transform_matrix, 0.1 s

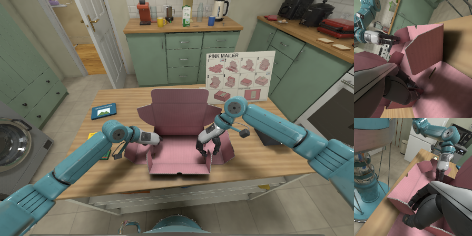R 389 -136 876, -29 -20 -94, 0 98 -21, 22, tips 16 27 125, 21 64 126, 4 65 125. L 467 112 825, 39 0 -92, 0 100 0, 0, tips 14 -41 124, 21 -52 126, 5 -53 124. Base. Head 0 49. Camera 139 0 1379, 66 0 -75, 0 -100 0
right matrix: -0.957 0.001 -0.289 0.389 0.062 0.978 -0.200 -0.136 0.282 -0.209 -0.936 0.876; gripper: 0.022; thumb: 0.016 0.027 0.125; index: 0.021 0.064 0.126; middle: 0.004 0.065 0.125
left matrix: -0.920 -0.004 0.392 0.467 -0.005 1.000 -0.002 0.112 -0.392 -0.004 -0.920 0.825; gripper: 0.000; thumb: 0.014 -0.041 0.124; index: 0.021 -0.052 0.126; middle: 0.005 -0.053 0.124
base: 0.000 0.000 0.000
head: 0.000 0.849

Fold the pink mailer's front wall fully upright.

right matrix: -0.960 0.005 -0.281 0.390 0.063 0.978 -0.198 -0.136 0.274 -0.208 -0.939 0.871; gripper: 0.013; thumb: 0.016 0.032 0.125; index: 0.021 0.058 0.126; middle: 0.004 0.060 0.125
left matrix: -0.924 -0.002 0.382 0.466 -0.001 1.000 0.003 0.113 -0.382 0.002 -0.924 0.821; gripper: 0.001; thumb: 0.023 -0.075 0.106; index: 0.018 -0.025 0.112; middle: 0.005 -0.046 0.121
